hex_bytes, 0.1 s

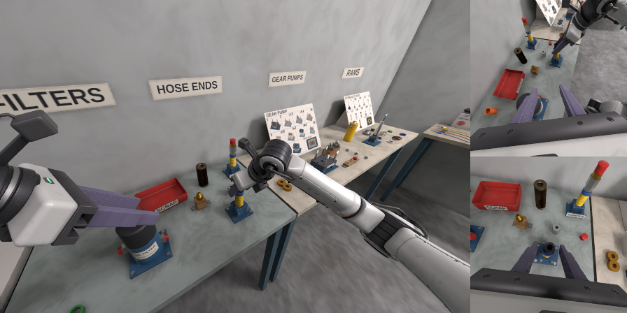R 15 407 413, -29 84 45, 85 0 53, 56. L -192 265 210, 33 79 51, 84 0 -55, 56. Base. Camera 1329, 0 54 84, 100 0 0

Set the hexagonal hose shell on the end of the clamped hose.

8138018028008008008FC8008008008008008008F2800800800
